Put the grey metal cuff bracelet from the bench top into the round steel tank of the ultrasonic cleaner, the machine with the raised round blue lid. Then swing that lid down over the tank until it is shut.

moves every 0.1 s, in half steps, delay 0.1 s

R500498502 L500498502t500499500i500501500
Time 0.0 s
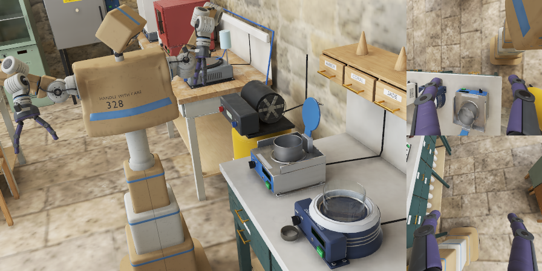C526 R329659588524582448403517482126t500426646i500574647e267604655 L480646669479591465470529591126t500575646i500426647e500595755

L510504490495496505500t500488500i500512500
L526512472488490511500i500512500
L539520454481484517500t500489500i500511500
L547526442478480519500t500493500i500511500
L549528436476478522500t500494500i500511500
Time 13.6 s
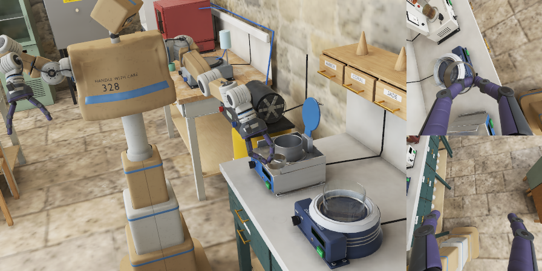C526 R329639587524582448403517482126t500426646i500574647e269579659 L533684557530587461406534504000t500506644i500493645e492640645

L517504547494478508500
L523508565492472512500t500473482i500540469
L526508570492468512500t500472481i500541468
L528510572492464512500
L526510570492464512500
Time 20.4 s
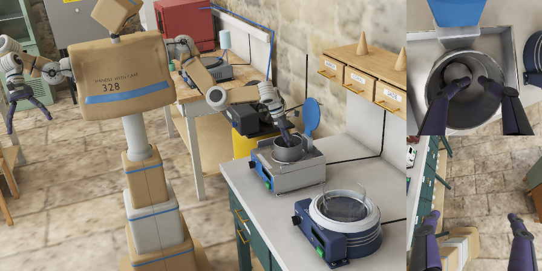C526 R329639587524582448403517482126t500426646i500574647e270579659 L569726652527594478513474404013t500515646i500485647e497665662

Le513430458
Le514428464
Le518426471
Le524424480
Le530418487
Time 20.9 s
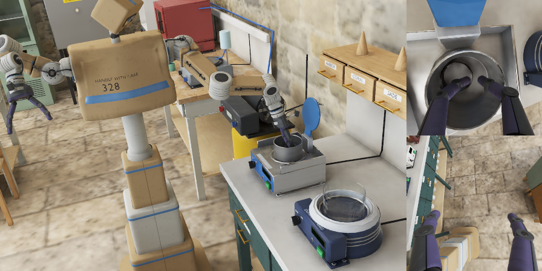C526 R329639587524582448403517482126t500426646i500574647e269579659 L569726652527594478512474404013t500515646i500485647e501647652

L498490502t500507500i500493500e527424494
L497464503t500519500i500481500e515434493
L498438502t500530500i500470500
L498430502502504500500t500533500i500466500
L502434502505508497500t500523499
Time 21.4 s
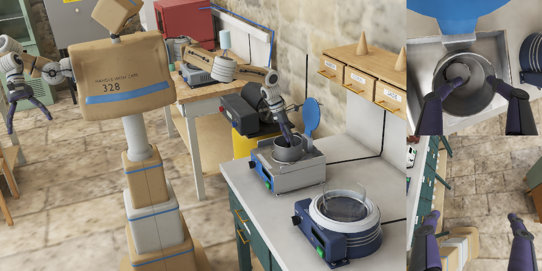C526 R329639588524582448403517482126t500426646i500574647e270579659 L569718652527594478512474404056t500538647i500465647e506629650

L506436501509516494500
L510436500512522491500
L512434499514528489500
L510434500514528489500
L510434500514526491500
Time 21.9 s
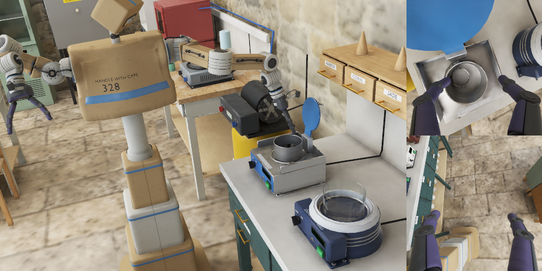C526 R329639587524582448403517482126t500426646i500574647e270579659 L572701652531593482492484402092t500555646i500446647e503621647

L510434500514526491500e491466496
L512434499514526489500e491454498
L510434500514528489500e489454498
L511434502514528489500
L513434501514528489500
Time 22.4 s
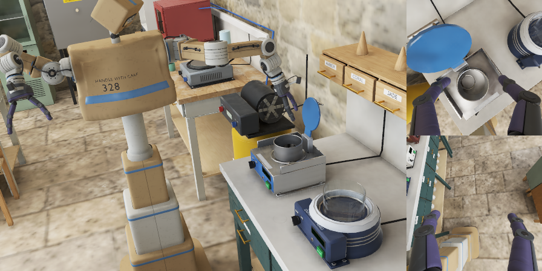C526 R329639587524582448403517482126t500426646i500574647e270579659 L575684651536592486467498406092t500555646i500446647e501611646

L517446502514528489500e495468503
L524454505514528489500e502468508
L531464509512522491500e513476513
L540470514509518494500e525488519
L548482514507514494500
